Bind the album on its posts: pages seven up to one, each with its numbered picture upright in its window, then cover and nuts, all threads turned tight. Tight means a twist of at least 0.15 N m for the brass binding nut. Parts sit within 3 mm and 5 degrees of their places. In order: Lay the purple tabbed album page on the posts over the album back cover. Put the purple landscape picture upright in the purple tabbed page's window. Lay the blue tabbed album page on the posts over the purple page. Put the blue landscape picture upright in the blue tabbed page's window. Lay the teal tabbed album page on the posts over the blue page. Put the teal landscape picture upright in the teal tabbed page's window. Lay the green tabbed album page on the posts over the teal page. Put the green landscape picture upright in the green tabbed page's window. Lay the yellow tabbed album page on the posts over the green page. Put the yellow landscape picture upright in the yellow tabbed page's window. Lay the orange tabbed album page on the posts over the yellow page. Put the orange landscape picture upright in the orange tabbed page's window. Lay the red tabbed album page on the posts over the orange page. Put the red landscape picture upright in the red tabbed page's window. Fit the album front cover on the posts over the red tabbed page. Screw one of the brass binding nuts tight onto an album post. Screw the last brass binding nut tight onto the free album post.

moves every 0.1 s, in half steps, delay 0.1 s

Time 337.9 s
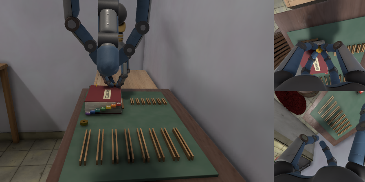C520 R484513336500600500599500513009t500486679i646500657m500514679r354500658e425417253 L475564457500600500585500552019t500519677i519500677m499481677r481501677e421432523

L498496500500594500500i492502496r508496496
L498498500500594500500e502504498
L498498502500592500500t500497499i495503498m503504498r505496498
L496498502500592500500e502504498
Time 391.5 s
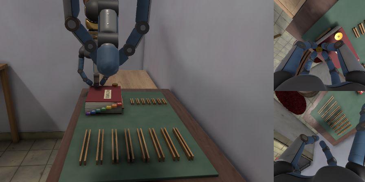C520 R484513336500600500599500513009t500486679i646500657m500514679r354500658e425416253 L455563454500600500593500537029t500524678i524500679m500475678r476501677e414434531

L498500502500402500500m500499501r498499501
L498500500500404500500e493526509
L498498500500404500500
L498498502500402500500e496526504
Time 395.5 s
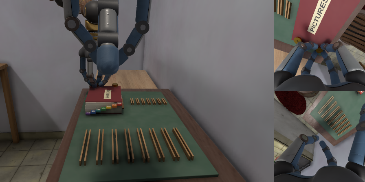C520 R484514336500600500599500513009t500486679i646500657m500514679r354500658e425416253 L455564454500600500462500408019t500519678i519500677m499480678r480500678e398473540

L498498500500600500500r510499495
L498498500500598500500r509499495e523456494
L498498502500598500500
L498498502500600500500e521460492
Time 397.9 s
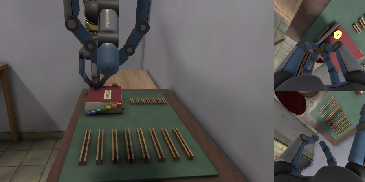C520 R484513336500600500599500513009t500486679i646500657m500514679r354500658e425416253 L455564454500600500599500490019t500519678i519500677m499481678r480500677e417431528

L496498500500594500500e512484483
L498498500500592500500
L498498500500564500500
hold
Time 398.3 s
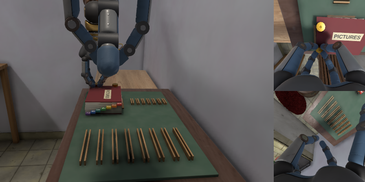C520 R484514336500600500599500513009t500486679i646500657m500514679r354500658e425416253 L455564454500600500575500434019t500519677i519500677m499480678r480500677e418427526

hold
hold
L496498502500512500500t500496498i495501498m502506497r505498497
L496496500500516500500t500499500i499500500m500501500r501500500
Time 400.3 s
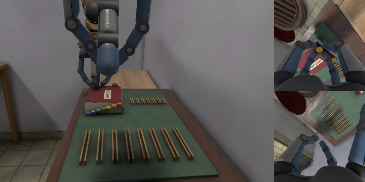C520 R483513336500600500599500513009t500486679i646500657m500514679r354500658e425416253 L455563454499600500475500597033t500526679i525500679m500474678r475500678e407452538

L498498500500402500500e489532505
L498498500500402500500
L498498500500402500500
L498500500500402500500e488538503
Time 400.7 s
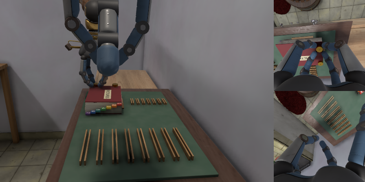C520 R484513336500600500599500513009t500486679i646500657m500514679r354500658e425416253 L455563454499600499415500553033t500526679i526500679m500474678r475500678e403460539

L498500502502402500500
L498500500502402500500
L498500500500402498500e486544499
L498500500500402498500
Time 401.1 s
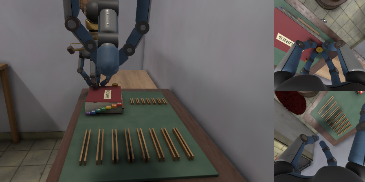C520 R484513336500600500599500513009t500486679i646500657m500514679r354500658e425416253 L455563454500600500402500481033t500526679i526500679m500474678r475500678e400469540

L496500502500404500500e484546496
L498500500500404500500
L498502500500402500500e485548492
L498502500500414498500
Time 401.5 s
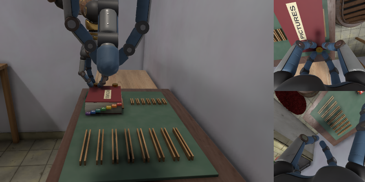C520 R483513336500600500599500513009t500486679i646500657m500514679r354500658e425416253 L455564454499600500441499419033t500526679i526500679m500474678r475500678e396480539

L498500500500452498500
Lt500501500
hold
L498498500502500500500
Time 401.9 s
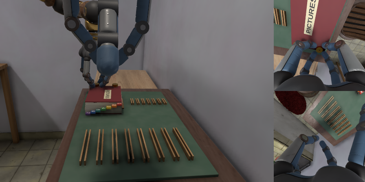C520 R483513336500600500599500513009t500486679i646500657m500514679r354500658e425416253 L455564454500600500460500408033t500526679i526500679m500474678r475500678e394483539

hold
hold
L498500502500492500500t500496500i497500500m500503500r503500500
L496500502500482500500t500495500i496500500m500504500r504500500
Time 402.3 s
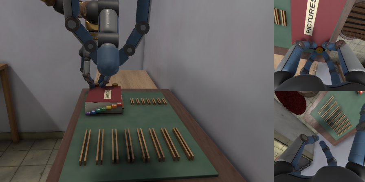C520 R484513336500600500599500513009t500486679i646500657m500514679r354500658e425416253 L455564454500600500462500407032t500526679i526500679m500474678r475500679e394483539

L496500500500478500500t500495500i495500500m500504500r504500500
L498500500500486500500t500495500i495500500m500504500r505500500
L498500502500528500500t500499500i499500500m500501500r501500500e510480501
L498500502500576500500t500497499i495500498m500505498r505500498
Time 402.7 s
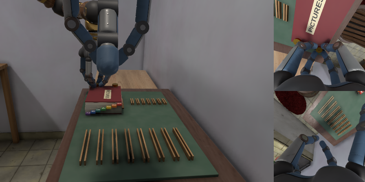C520 R483513336500600500599500513009t500486679i646500657m500514679r354500658e425416253 L455564454500600500463500407023t500520679i521500679m500478679r479500679e394483539

L498500502500598500500t500495497i491501495m500509495r509500495e524450504
L498500500500600500500t500493496i489501494m500511494r510500494
L498500500500600500500i491501495m501509495e524452500
L498498502498600500500i492503496m503509496r509497495
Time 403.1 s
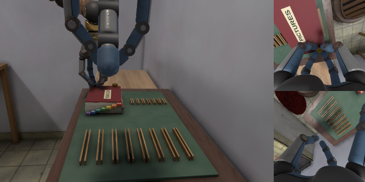C520 R484514336500600500599500513009t500486679i646500657m500514679r354500658e425416253 L455564454500600500410500457019t500519678i519498677m497480677r480503678e399473540

L498498502500600500500t500495497i493504496r510496495e522452498
L498498502500598500500m504509496
L498498502500596500500e521458494
L498498500500596502500t500494497i493505496m505509495r509495495
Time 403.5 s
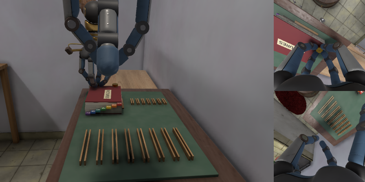C520 R484513336500600500599500513009t500486679i646500657m500514679r354500658e425416253 L455564454500600500405500530020t500519678i519498677m498480678r481503677e403463540

L498498500500596502500
L498498500500596500500i491508496r508493496e519466490
L496498500500596500500
L496498498500596500500e519466488
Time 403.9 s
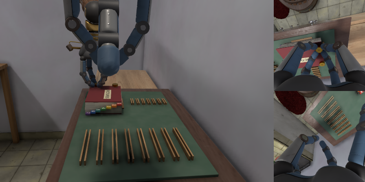C520 R484513336500600500599500513009t500486679i646500657m500514679r354500658e425416253 L455564455500600500449500586020t500519678i520498678m498480677r481502677e406455538

L496498500500596500500i490508495m506509496r508493496
L496498500500596500500e517468488
L498498500500596500500i492502496m504508496r508498496
L498498500500596500500e515472488
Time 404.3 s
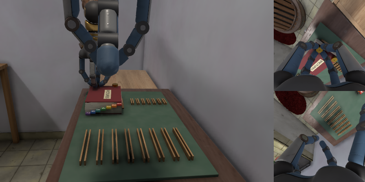C520 R483513336500600500599500513009t500486679i646500657m500514679r354500658e425416253 L455564454500600501520499598019t500519678i519501678m500481678r481500678e410447536

L498500500500596502500
L498500500500598502500e515474488
L498498500500598500500
L496498502500596500500i491501495m507509495e513470487
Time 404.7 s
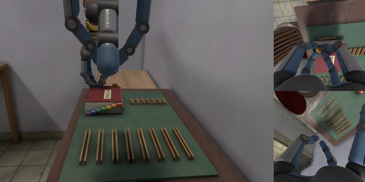C520 R484513336500600500599500513009t500486679i646500657m500514679r354500658e425416253 L455564454499600501580500559019t500519678i520502678m501480678r481499677e412441534

L496498502498596500500m503509495r508499496
L496498500500596500500
L496498500500596500500e514478483
L498500502500592500500i491507495m506508495r508493495
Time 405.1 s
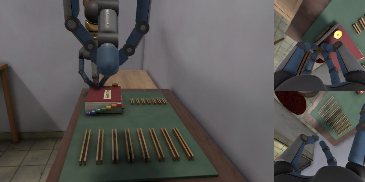C520 R483514336500600500599500513009t500486679i646500657m500514679r354500658e425416253 L455564454500600501600500491019t500520678i520498678m501481677r481501678e415435531

L498498502500560500500m503507496
L498498502500522500500i492503496r508497496
hold
hold
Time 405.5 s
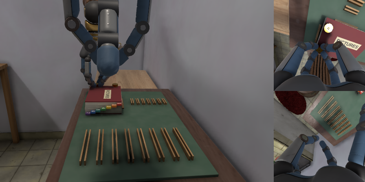C520 R484513336500600500599500513009t500486679i646500657m500514679r354500658e425416253 L455564454500600501594500465019t500519678i519501677m501481677r481500677e415434530

L498498500500512500500t500497498i496501498m501504498r505499498
L498498500500516500500t500499500i499500500m500501500r501500500
L498496500500480500500t500501500i501500500m501499500r499500500e502502498
L496496500500436500500t500502500i502501500m501499500r499499500
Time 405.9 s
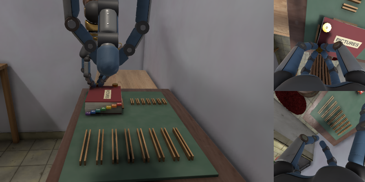C520 R484513336500600500599500513009t500486679i646500657m500514679r354500658e425416253 L455564454500600501594500467021t500520678i521500678m500480678r480501678e415434530

L498496502500416500500t500502499i502501499m501498499r498499499e493522509
L498498502500412500500t500502500i502500500m500497500r497500500
L498498500500412498500t500502500i502500500e493524509
L498498500500414498500t500502500i501500500m500499500r499500500
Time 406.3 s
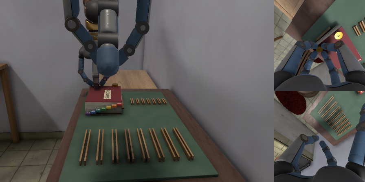C520 R483513336500600500599500513009t500486679i646500657m500514679r354500658e425416253 L455563454500600500595500531027t500523678i523501678m501477677r477500678e413438533

L498500500500414500500t500502501i502500501m499499501r498500501e495526506
L498502502500412500500t500502501i502499501m499498501r498500501
L498502502500412500500i502499501r497500501e493524507
L496502500500420500500t500501500i502499501m499498501
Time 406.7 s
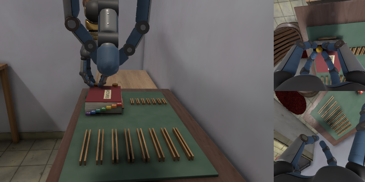C520 R484514336500600500599500513009t500486679i646500657m500514679r354500658e425416253 L455564454499600500555500584030t500525679i525500678m501475678r475500679e411443535

L498498500500450500500t500501500
hold
hold
L498500500
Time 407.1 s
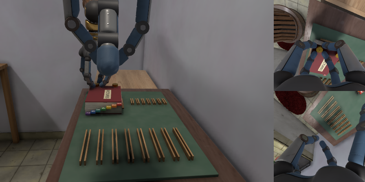C520 R483513336500600500599500513009t500486679i646500657m500514679r354500658e425416253 L455564454499600500535500594032t500526679i526500679m500474679r474500679e410445536

Lt500497500i497500500m500502500r503500500
L498500502500494500500t500492500i491500500m500508500r508500500
L498498502500488500500t500495500i497500500m500503500r504500500
L498500502500488498500t500494497i489500495m500511495r510500495
L498502500500492498500t500486492i479500487m500521488r521500488
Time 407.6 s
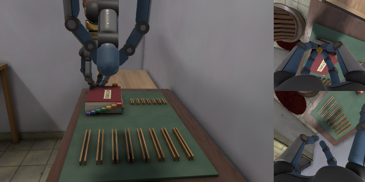C520 R484513336500600500599500513009t500486679i646500657m500514679r354500658e425416253 L455564454499600500530500595022t500520679i521500679m500479679r479500679e410446536

L498500500500496500500t500479487i468500479m500531480r531500480
Lt500479487i469500479m500531480r531500480
L498498500500510500500r530500480
L498498502500520500500
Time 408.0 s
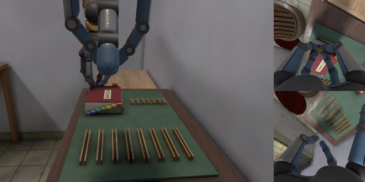C520 R484513336500600500599500513009t500486679i646500657m500514679r354500658e425416253 L455564454500600500528500596017t500518677i518500677m500482677r482500677e410446536

L498498502500524500500
L498498500500524500500e509488493
L498498500500516500500
Li471503480m504530480r530497480
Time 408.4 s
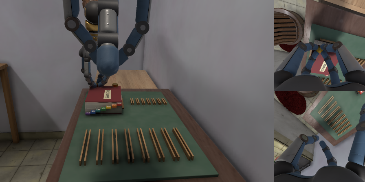C520 R483513336500600500599500513009t500486679i646500657m500514679r354500658e425416253 L455564454500600500544500590017t500518677i517498677m497482677r481502677e411444535

hold
hold
L500498500500512500500i471505481m505530480r530495480
L500498500500520500500
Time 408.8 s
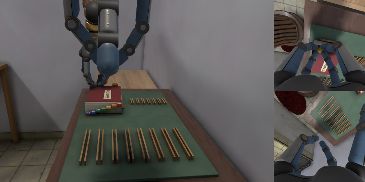C520 R483513336500600500599500513009t500486679i646500657m500514679r354500658e425416253 L455564454499600500547500588017t500518677i517498677m497482677r482502677e411444535

L498498500500516500500
Li471507480m507530480r530494480
hold
Lm508530480r530492480
L500498500500504500500
L500498500500512500500i471509480m509530479
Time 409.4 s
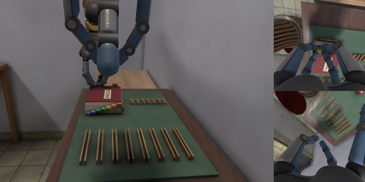C520 R484513336500600500599500513009t500486679i646500657m500514679r354500658e425416253 L455564455499600500553500585017t500518677i517497677m496482677r481503677e411444535

L498498500500520500500
L498498500500516500500t499479487i471510480m510530479r530491479
hold
Lt499479487i471512480m511530479r530489479
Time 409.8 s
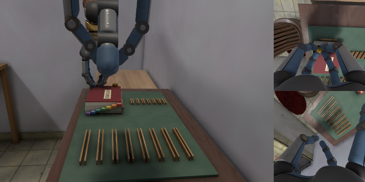C520 R484513336500600500599500513009t500486679i646500657m500514679r354500658e425416253 L455564455499600500560500580017t500519677i517496677m496482677r482504677e411443535

hold
Lt499484491i477505486m504524486r524496486
L498498500500496500500t500494497i492504496m503508496r508497496
L498498500500488500500t500501500i501500500m500499500r499500500
L498498500500484500500t500501500
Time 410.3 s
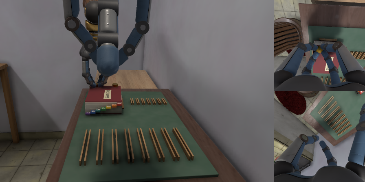C520 R483513336500600500599500513009t500486679i646500657m500514679r354500658e425416253 L455564455499600500555500583020t500520678i518496678m495481678r480504678e411444535

L500496500500482500500t500502499i502500499m500499499r499500499
L500488500500488500500t500502499i502500499m500498499r498500499
L502478500t500506500i506501500m501494500r494499500e502486498
L516476504500496500500t500507501i509503501m503491501r492498501e504482496
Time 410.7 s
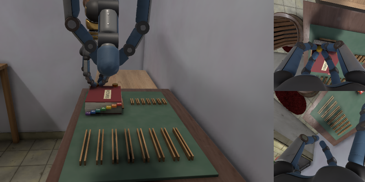C520 R484513336500600500599500513009t500486679i646500657m500514679r354500658e425416253 L455562454499600500548500588026t500523677i522496677m496478677r478504677e411443535

L538478506500490500500t500506501r493497501e511490489
L560488506500486500500m503495501r495498501e518506484
L574496508500484500500m502498501e522514480
L566506507500484500500r499499501e522514478
